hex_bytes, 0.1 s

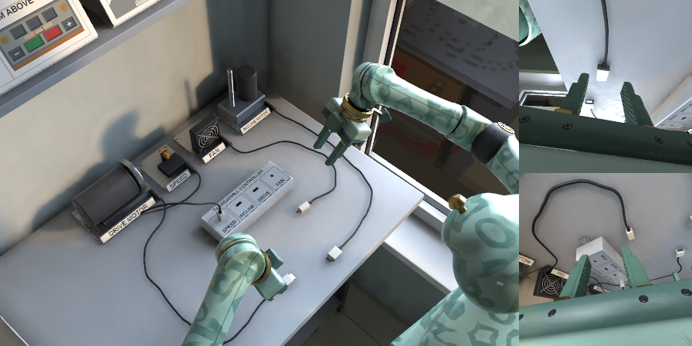R 137 1048 828, -43 88 -19, 45 2 -89, 44. L 14 1098 535, 29 92 27, -58 -6 81, 46. Base. Camera 1162, -1 81 59, 100 1 0

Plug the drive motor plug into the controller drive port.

8008008008008008009A980080080A80F7D17C6952800800800
